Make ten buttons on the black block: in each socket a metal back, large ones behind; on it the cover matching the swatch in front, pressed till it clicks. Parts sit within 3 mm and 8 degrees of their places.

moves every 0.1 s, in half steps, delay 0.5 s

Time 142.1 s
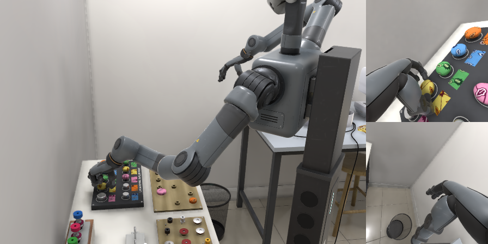C522 R563629704499600501415499553096t517487622i529606623m506607625r482607621e646534654 L427701568499600502598502483018t515477607i526430609m506455563r486457556e509637495

Li500498500
R498500500 Lm500500502r500501502
L500498500t501501500m500500506r500501505
L500490500t502500500m500502507r500501505
L504478500t502498501i500502500m500501509r500502509
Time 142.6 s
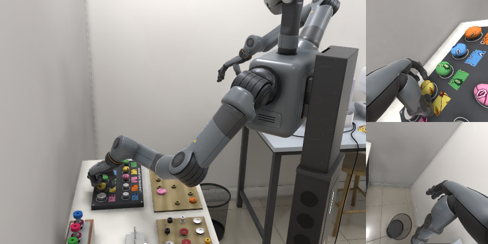C522 R562629704500600501416500554096t517487622i529606623m506607625r482607621e646534654 L427701568500600501599500483020t514478607i526428609m506455563r486457556e509637495

L518464499t502497500i500503499r500502506
L536458493t501490498i499510497m500499501r500501502e507488466
R502500498 L566466490t500499500i500502500m500499501r500500501e522492455
L593482487t500493498i499507498m500500499r500500499e538498449
L603494484t500504501i501496502m500500502r500500501
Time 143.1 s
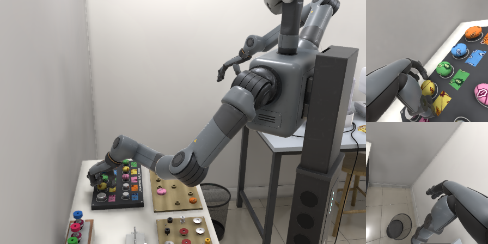C522 R562629704500600501416500554096t517487622i529606623m506607625r482607621e646534654 L427699568500600501599500483023t516481607i526427609m506457570r487458561e509637494

L605498484r500500501
L607502484
L605502484
L605502484i500499500e551496462
L605502484e549492464
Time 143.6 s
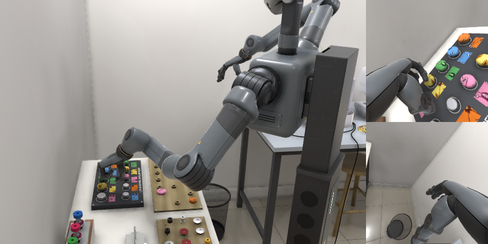C522 R562629704500600501416500553096t517487622i529606623m506607625r482607621e646534654 L440691566500600501599500483014t517475607i526433607m506456573r487460566e514635485

L605502482e551492466
L605502482e555492468
L605502484e555490472
L603502484e555488476
L601506486e553488478
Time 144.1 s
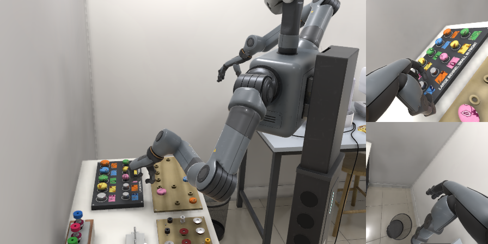C522 R562629704500600501416500554096t517487622i529606623m506607625r482607621e646534654 L468691562500600501599500483019t517478607i526429609m506456575r487460567e529636473

L595510485
L577518487
L554526492
L530528495
L512524498
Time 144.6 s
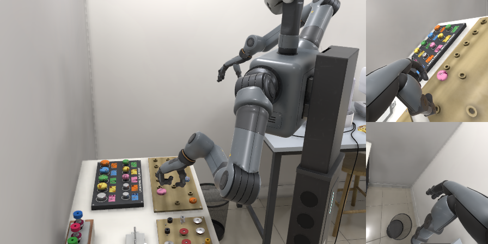C522 R562629704500600501416500554096t517487622i529606623m506607625r482607621e646534654 L497691557500600501599500483019t517479607i526429609m506456575r487460567e544633465

hold
L498504500
hold
hold
L500514502
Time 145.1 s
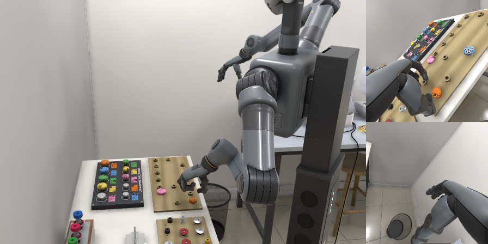C522 R562629704500600501416500554096t517487622i529606623m506607625r482607621e646534654 L514696554500600501599500483020t517479607i526429609m506456575r487460567e554631461

L500530504
L500534504e494510508
L500530500t500498500i500502500
L498522498t500496499i500504498m500500499r500500499
R500500500 L500514500t500498500i500502500m500501500r500500501
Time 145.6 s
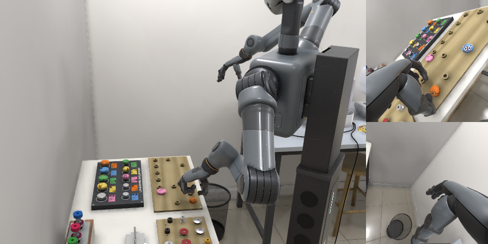C522 R562629704500600501416500554096t517487622i529606623m506607625r482607621e646534654 L515698554500600501599500483020t517479607i526429609m506456575r487460567e554631462

L500506500t500495499i500505498m500500499r500500499
Lt500501501i500499501m500500501r500500501
hold
Lt500498500i500503501
Lt500496500
